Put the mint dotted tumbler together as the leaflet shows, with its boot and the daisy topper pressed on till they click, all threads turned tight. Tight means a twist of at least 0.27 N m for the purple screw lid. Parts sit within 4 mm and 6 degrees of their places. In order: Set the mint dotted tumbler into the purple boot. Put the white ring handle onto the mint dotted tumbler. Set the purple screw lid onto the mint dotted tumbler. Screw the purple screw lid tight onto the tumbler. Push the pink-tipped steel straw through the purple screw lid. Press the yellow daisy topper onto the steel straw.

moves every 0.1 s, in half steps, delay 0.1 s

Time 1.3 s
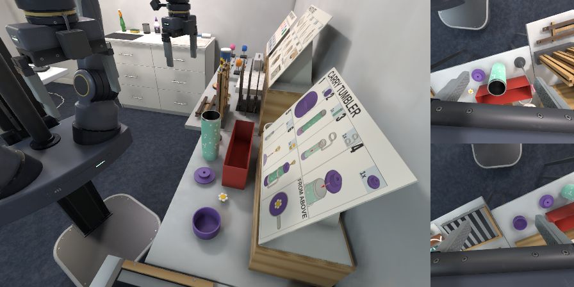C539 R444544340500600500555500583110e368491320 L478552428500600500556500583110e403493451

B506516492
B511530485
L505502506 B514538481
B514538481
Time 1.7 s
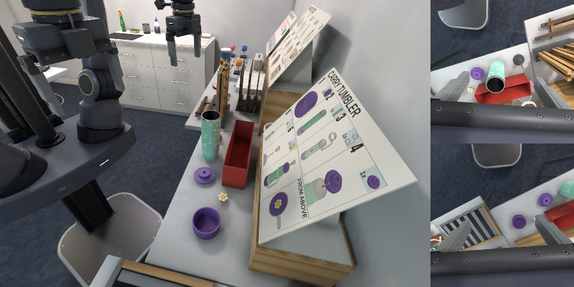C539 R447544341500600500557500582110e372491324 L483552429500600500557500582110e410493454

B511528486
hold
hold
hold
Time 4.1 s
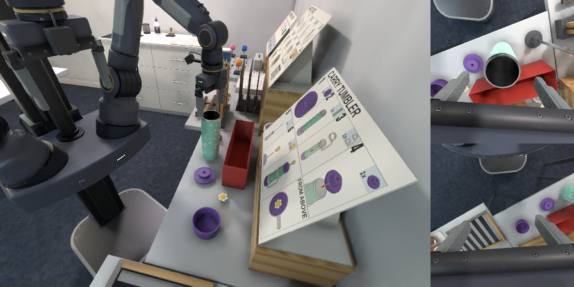C539 R437544344500600500560500580110e361489328 L503586409500600500561500579110e445493447

hold
hold
L497496500
hold
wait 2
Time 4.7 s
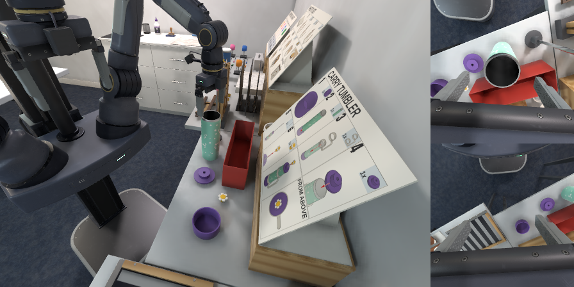C539 R437544344500600500560500580110e361489328 L503586409500600500561500579110e444493447

L494518501
L494540501
L494558501
L497562500
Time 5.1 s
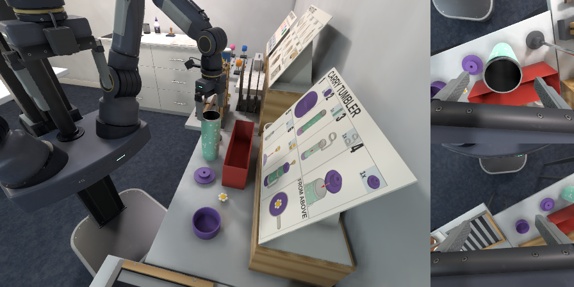C539 R437544344500600500560500580110e361489328 L503592409500600500561500580110e446493446

L497562500
L497552500
L497542500
L497530500
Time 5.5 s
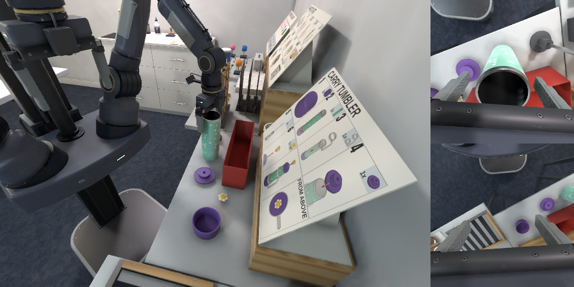C539 R437544344500600500561500580110e361489328 L503605409500600500561500579110e453495443

L497514500
L497504500
hold
L497498500498500499460
L497498500498500499460
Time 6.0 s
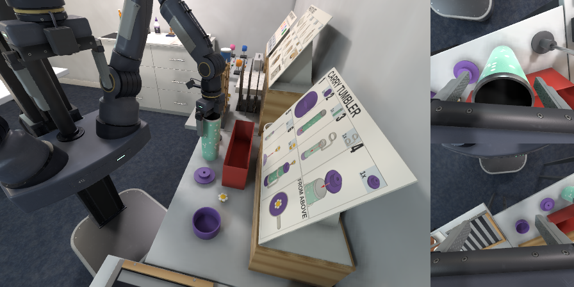C539 R437544345500600500560500580110e361489328 L503608409500600500561500579110e455496441

L497498500500500500460
hold
hold
L498498499501500498460
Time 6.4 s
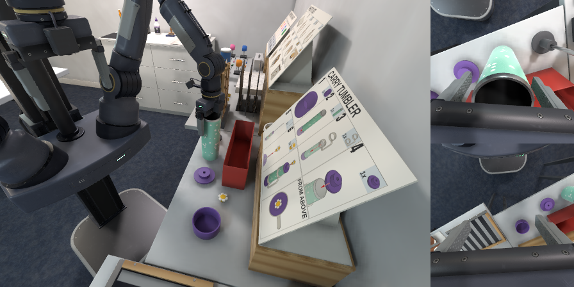C539 R437544344500600500560500580110e361489328 L503608409500600500561500580095e455496441

L498498499501500498460
L497500500500500500490
L497500500500500500490
L497500500500500500490
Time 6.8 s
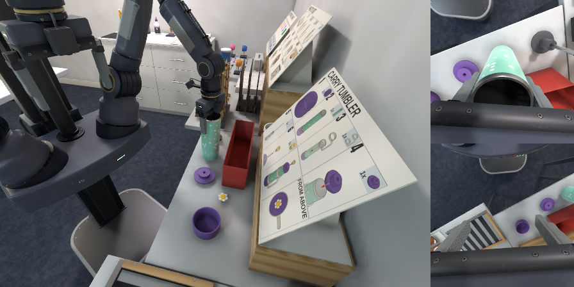C539 R437544344500600500560500580110e361489328 L503608409500600500561500579072e455496441

hold
hold
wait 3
L497476498
L494454491
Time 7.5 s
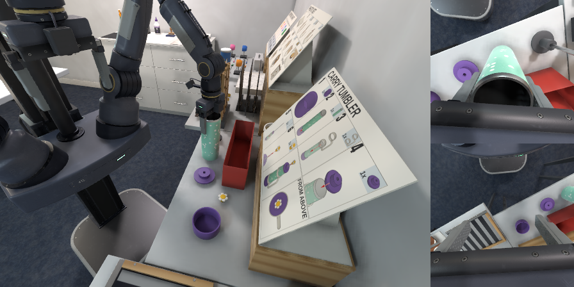C539 R437544344500600500560500580110e361489328 L503607409500600500561500579072e455496441

L488444469
L479448447
L474454424
L470460406
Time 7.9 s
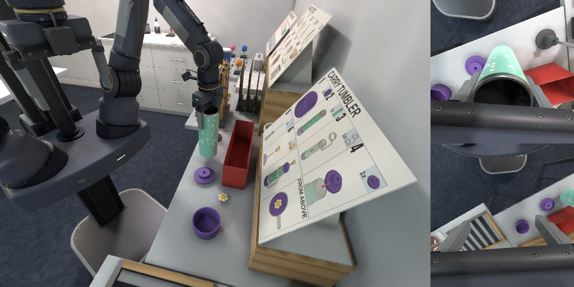C539 R437544345500600500560500580110e361489328 L500597401500600500561499580072e451494443

L470470399
L476474398
L482478395
L488482392
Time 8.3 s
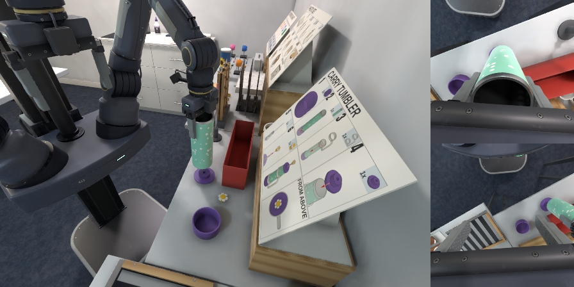C539 R437544344500600500560500580110e361489328 L495591379500600501561499580072e454494436

L494486389
L499492393
L506496393
L512500392
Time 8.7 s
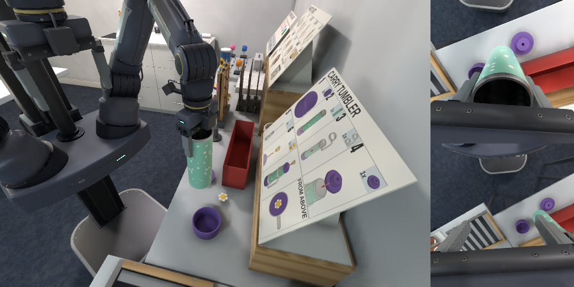C539 R437544344500600500560500580110e361489328 L495589356500600501561499580072e461498421

L516506393
L520512398
L518520424
L512524449
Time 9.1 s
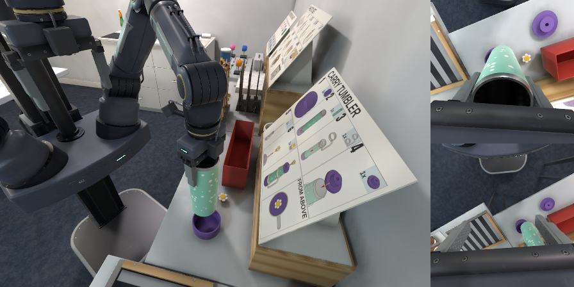C539 R437544344500600500560500580110e361489328 L499591333500600501561499580072e467506402

R498498503 L505516479
L501504496
hold
hold
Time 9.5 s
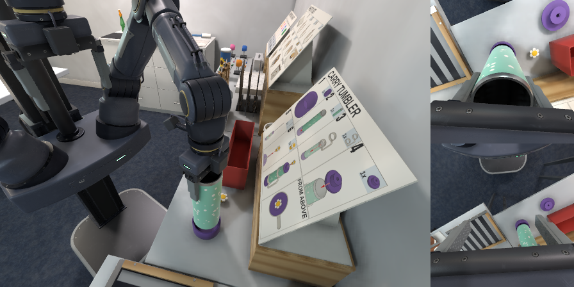C539 R437544344500600500560500580110e361489328 L500594329500600500561500580072e469510396

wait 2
L498504503
L498512503
L498516503
L499520502499500502500
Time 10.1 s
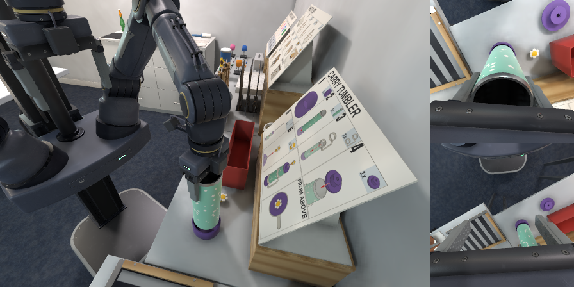C539 R437544344500600500560500580110e361489328 L500596329500600500561500579072e469510396

L497528500
L497534500
L497534500
L499530502
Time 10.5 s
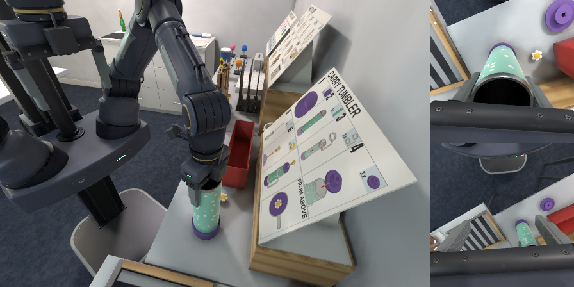C539 R437544344500600500560500580110e361489328 L500602329500600500561500579072e470512395

L499526502
L498524503
L498528503
L499534502500500500500
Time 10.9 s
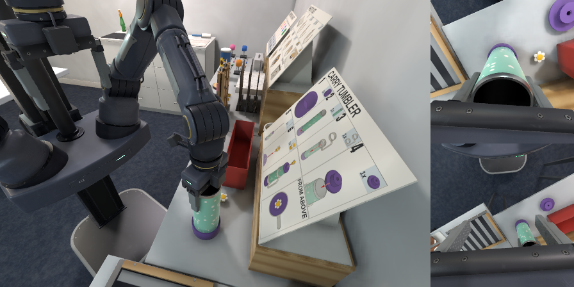C539 R437544345500600500560500580110e361489328 L500606329500600500561500579072e471514393

L499534502
L498532503500500500490
L498532503499500502490
L499532504500500503490
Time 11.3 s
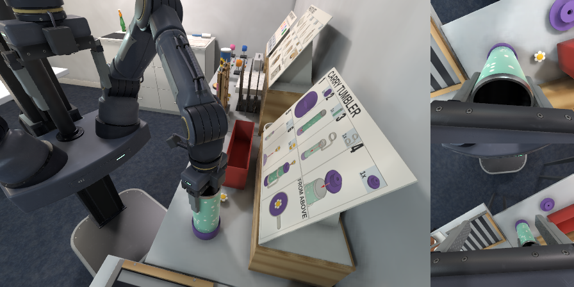C539 R437544345500600500560500580110e361489328 L500607329501600500561500579072e471514393

L498530503500500503490
L498530503
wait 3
L498516503
L498500503
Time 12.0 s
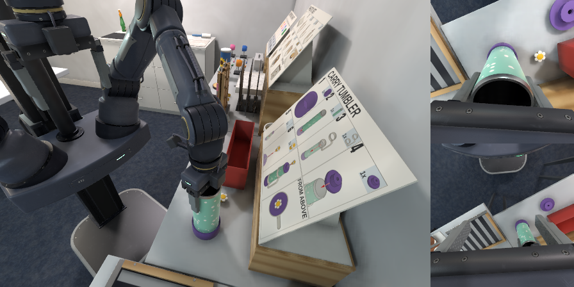C539 R437544345500600500560500580110e361489328 L500607329501600499561500579072e471514393

L498486503
L498474503
L496472502
L496486502
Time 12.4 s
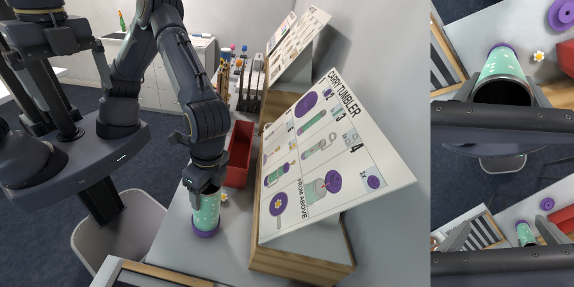C539 R437544344500600500561500580110e361490328 L501604329500600500561501579072e471513394

hold
hold
hold
hold
L499508502500500497500
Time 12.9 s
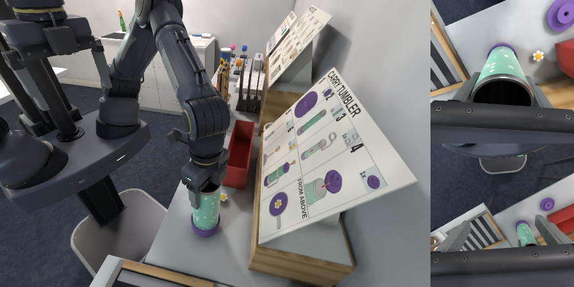C539 R437544344500600500560500580110e361489328 L500604329500600500561501579072e470512394

L499520502498500496538
L499516502
hold
hold
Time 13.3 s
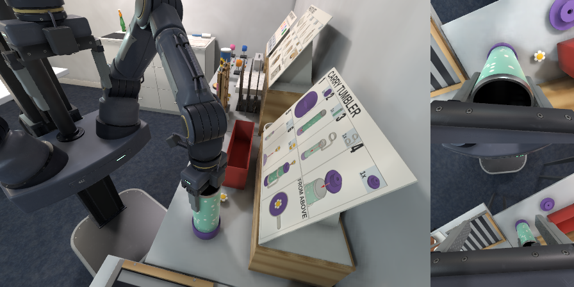C539 R437544344500600500560500580110e361489328 L500607329502600499561500579076e471513394

hold
hold
hold
hold
L497474500
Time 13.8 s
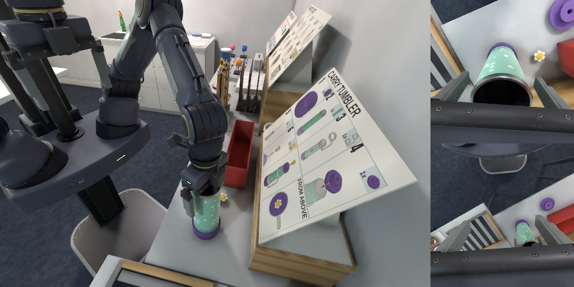C539 R437544344500600500560500580110e361489328 L501607329501600499561500579110e471513394

L497448500
L499432502
L499428504
L499430512
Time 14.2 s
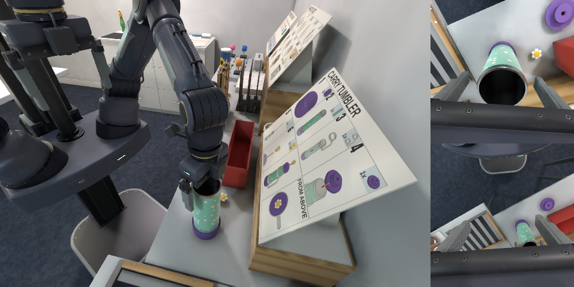C539 R437544344500600500560500580110e361489328 L500598329502600498561500579110e469510396

L498434526
L500460562500500497500
L500484594
L503500611498500499500
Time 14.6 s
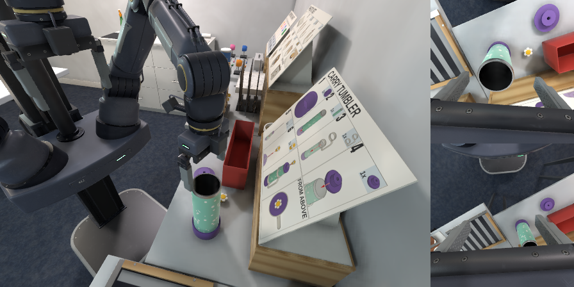C539 R437544344500600500560500580110e361489328 L500586335502600498561500579110e465504404

L503504614498500499500
L502506616500500497500
L502506613500500497500
L506506611498500499500
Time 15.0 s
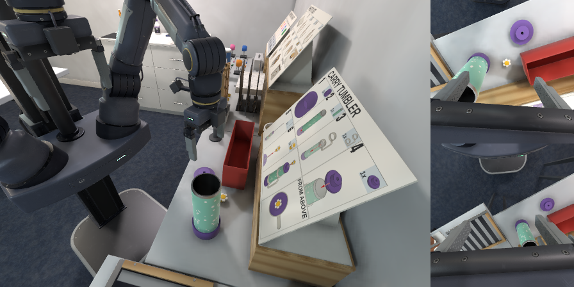C539 R437544345500600500560500580110e361489328 L501586362504600497561500579110e459496426

L515506612498500499500
L527506609500500497500
L538506604500500497500
L554506596500500497500
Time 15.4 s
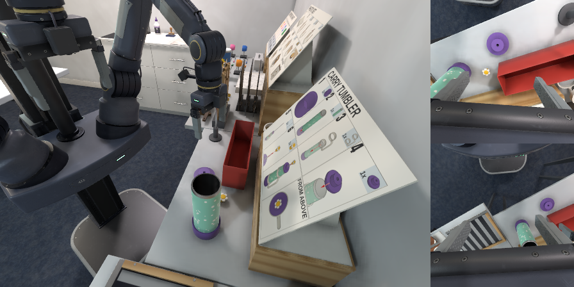C539 R437544345500600500560500580110e361489328 L504588383506600496561500579110e453494437

L567506588498498496500
L579506575
L589506565500500497500
L598506552498500496500
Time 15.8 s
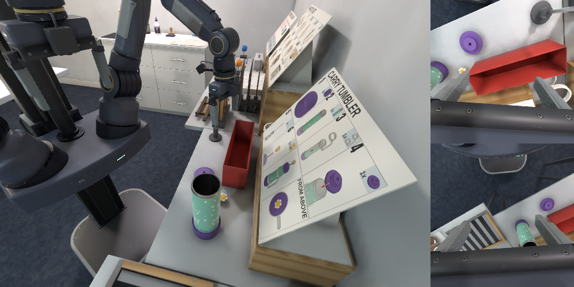C539 R437544345500600500560500580110e361489328 L518589402507600494560500580110e454495441

L601506542
L604506537498500496500
L608510532
L606516531498500496500
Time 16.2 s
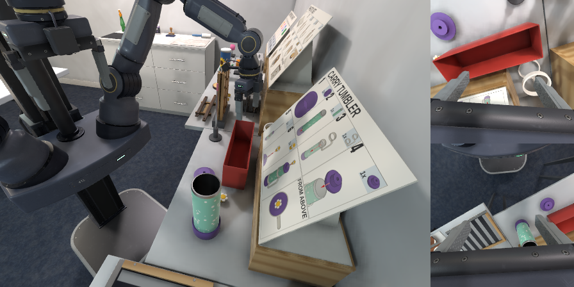C539 R437544345500600500560500580110e361489328 L540591412509599493561500580110e466501438

L603524528498500496500
L597538526498500496500
L586552521498500496500
L557558514498500496500
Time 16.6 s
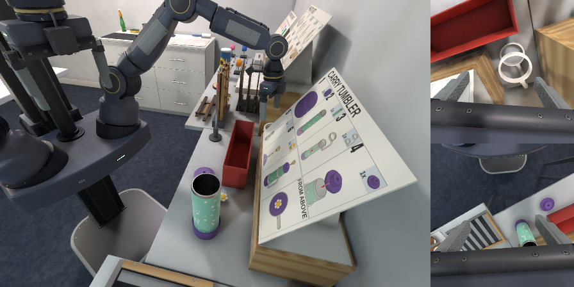C539 R437544345500600500560500580110e361489328 L562597418510599491561501579110e482514436

L530556507
L509530501
L498510499500498497500
L497498498
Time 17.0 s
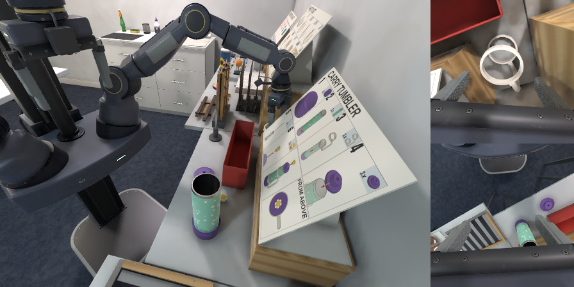C539 R437544345500600500560500580110e361489328 L571608421512599490561501579110e490524435

hold
hold
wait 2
L497496498
hold
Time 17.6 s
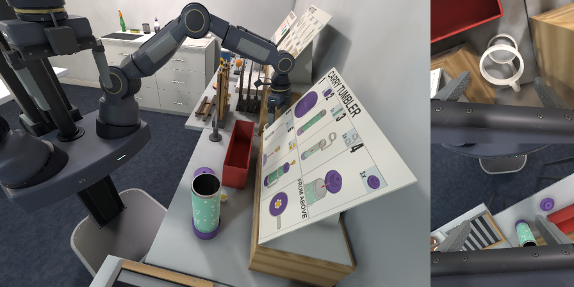C539 R437544345500600500560500580110e361489328 L571608421513599490560500580110e489524435

hold
hold
L496470499
L493450500
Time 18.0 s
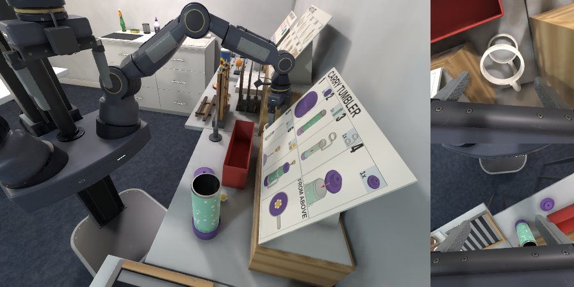C539 R437544345500600500560500580110e361489328 L570607420512599490560500580110e489523435

L493484500
L494538501
L497570500
L498572499
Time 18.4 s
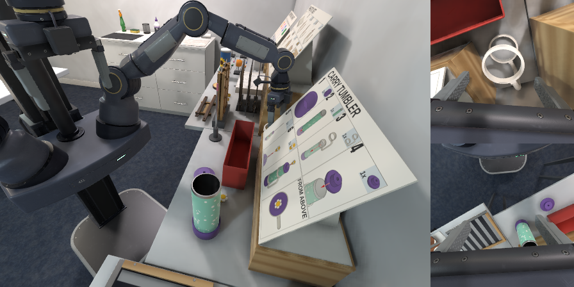C539 R437544345500600500560500580110e361489328 L570608420513599490560500580110e489522435

L497558498
L496542499
L497518500
L497506500
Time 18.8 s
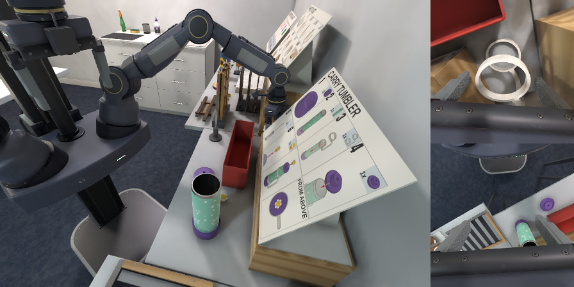C539 R437544345500600500560500580110e361489328 L570620420512599490560500580110e492527435

hold
L497498500500500500460
L497498500500500500460
L497496500500500500460
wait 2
L498498499501500498460
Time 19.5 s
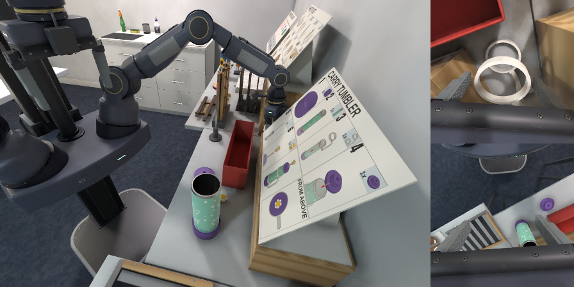C539 R437544345500600500560500580110e361489328 L570620420512599490560500580097e492528435

L498498499501500498460
L497498500500500500490
L497498500500500500490
L497498500500500500490
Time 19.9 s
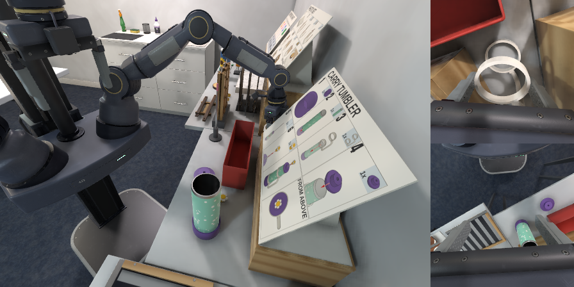C539 R437544345500600500560500580110e361489328 L570620420513599491560500580084e492528435

hold
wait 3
L498476499
L497452498500502500500
L497428498501508498500
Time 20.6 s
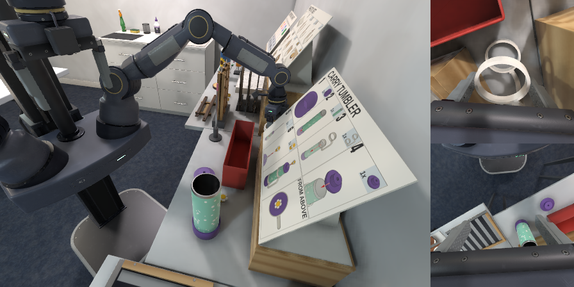C539 R437544345500600500560500580110e361489328 L570617420512599490560500580084e492527435

L496418499500514500500
L498402499500520500500
L496392499500524500500
L492390497500528500500
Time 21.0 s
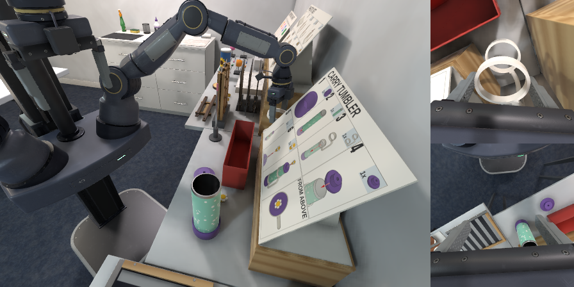C539 R437544345500600500560500580110e361489328 L570599420511599489569500572084e488522436

L486390495500532500500
L474390491500534500500
L461394489500534500500
L445404484500536500500
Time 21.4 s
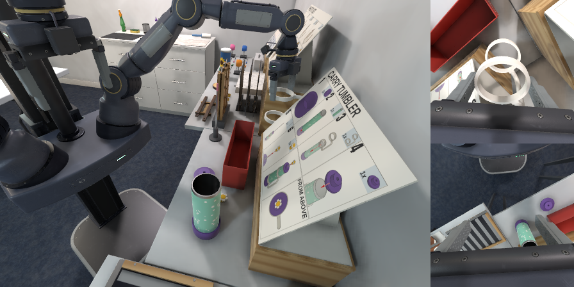C539 R437544345500600500560500580110e361489328 L566576419508599487584500554084e484517437

L430416481500536500500
L415430477500536500500
L406444473500536500500
L397458472500534500500
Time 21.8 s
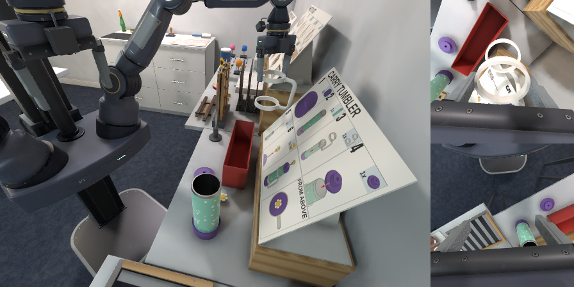C539 R437544345500600500560500580110e361489328 L551560414505599485596500530084e473507439

L395470470499530502500
L392478465499530502500
L392484461500530500500
L397490452500532500500
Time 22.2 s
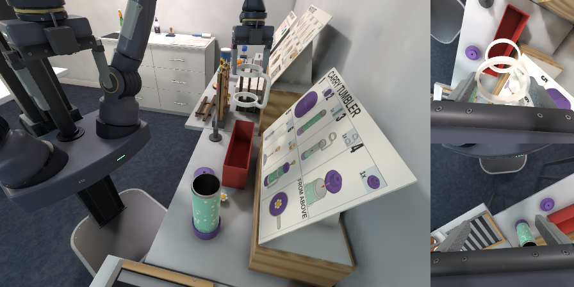C539 R437544345500600500560500580110e361489328 L529554407501599484600500507084e457497444

L405492443499532502500
L415496430499534502500
L421498418500536500500
L435502410500536500500
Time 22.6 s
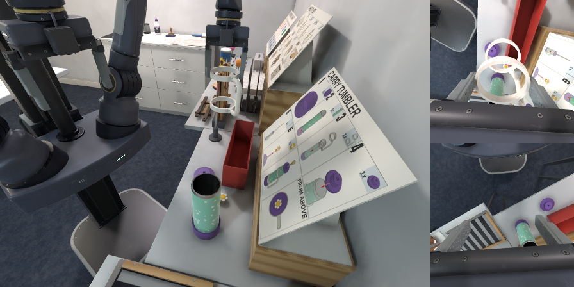C539 R437544345500600500560500580110e361489328 L510553394498599484598500482084e447493447

L449506403499534502500
L466510398499532502500
L476512393500532500500
L485514392500530500500e562522439
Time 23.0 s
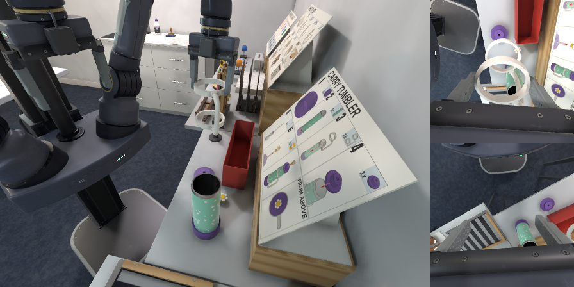C539 R437544345500600500560500580110e361489328 L501555373493599486591500458084e452494442

L492514392498528499500
L496514393498528499500
L495514392498528499500
L495516395497528500500
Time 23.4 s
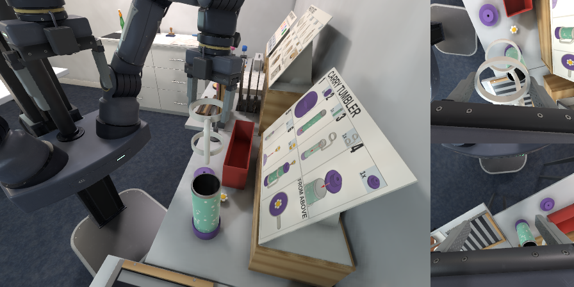C539 R437544345500600500560500580110e361489328 L501558350490599488580500440084e465500427

L496518400497526500500
L496524420500520500500
L496526448500514500500
L498518476
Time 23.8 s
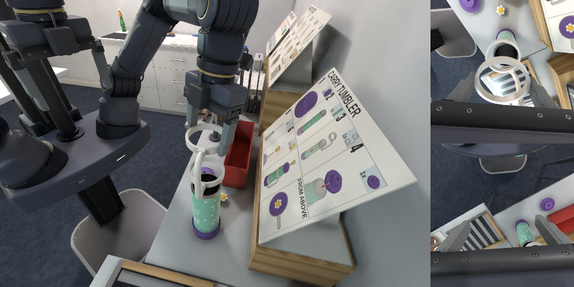C539 R437544344500600500560500580110e361489328 L500563331488599490568501427084e472508409

L499504494498502499500
hold
hold
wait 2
L498500503
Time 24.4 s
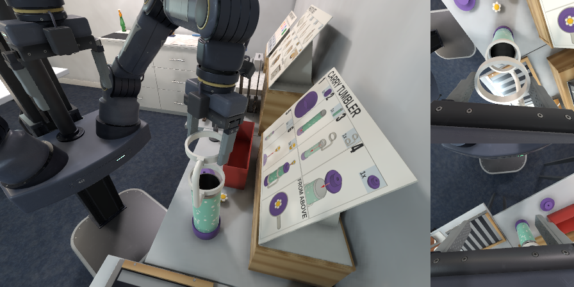C539 R437544344500600500560500580110e361489328 L500565329488599489567500426084e473510405

L499500504
hold
hold
hold
L497504500
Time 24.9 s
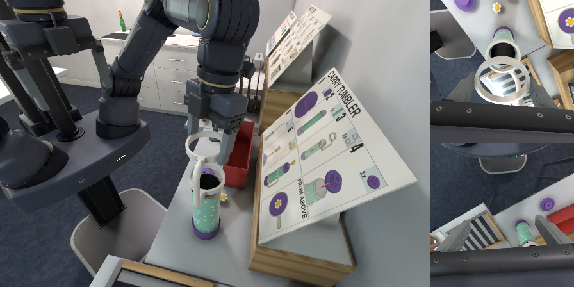C539 R437544344500600500560500580110e361489328 L501565329488599490567500426084e473510406

L497510500
L497514500
L497516500
L497520500
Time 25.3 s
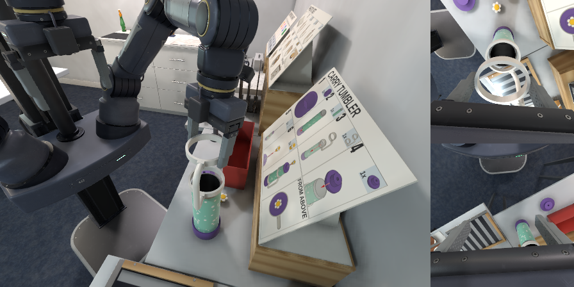C539 R437544344500600500560500580110e361489328 L500567329488599489567500426084e474510406

L499520502
L499512502
hold
hold
